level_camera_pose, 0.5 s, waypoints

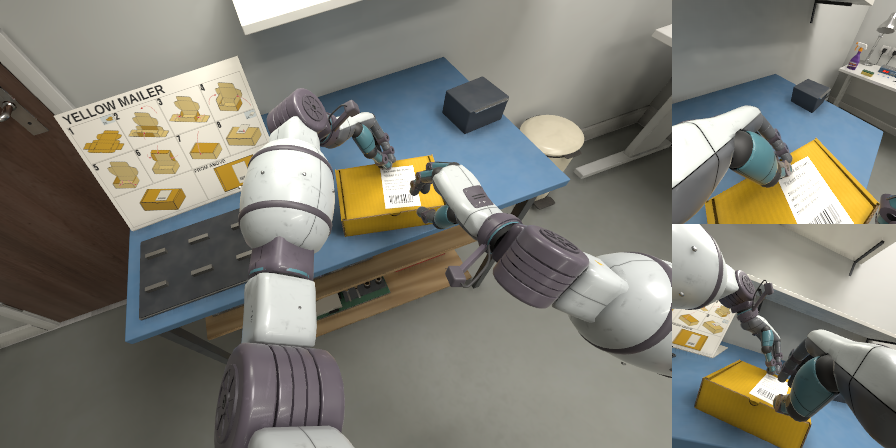R 105 519 382, -35 80 49, -10 -55 83, 22, tips 21 36 153, 29 79 155, 6 80 154. L 47 552 526, 54 80 -24, -23 -14 -96, 0, tips 22 -51 152, 30 -68 154, 6 -58 150. Base. Camera 1426, -10 83 55, 99 12 0
R526630345465580549490445583022t500500500i500500500m500500500 L512638382554580476477486404000t500500500i500500500m500500500 B500500500

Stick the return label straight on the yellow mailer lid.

R523630349452586515489477597023m500499500 L512640381554580475477486404000t500498499i501501500m499494505
